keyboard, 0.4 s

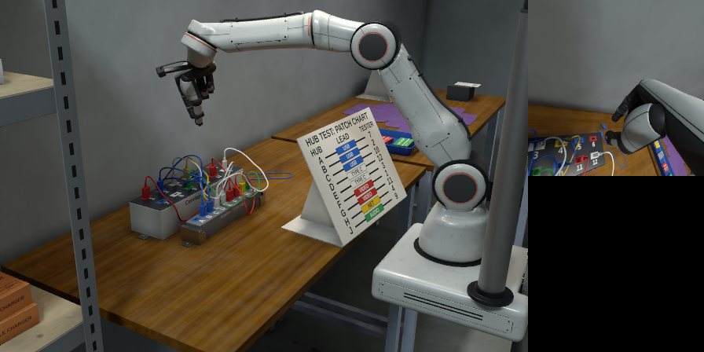R -189 422 1583, 12 96 23, -42 -16 89, 11, tips 21 43 177, 22 90 178, 9 62 106, -14 57 94, -30 55 85. Base. Camera 1560, 0 36 93, 100 -1 0

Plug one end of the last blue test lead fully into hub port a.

> d53 f24 w90 e16
